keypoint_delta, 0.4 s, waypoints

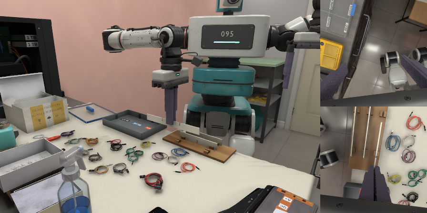R 36 257 649, 1 100 -2, -64 -1 -77, 2. L 488 149 685, 0 100 0, -97 0 24, 128. Camera 331, 0 31 95, 100 0 0

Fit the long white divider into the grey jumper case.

R381503608502500494508500501 L500500500500500500500500500
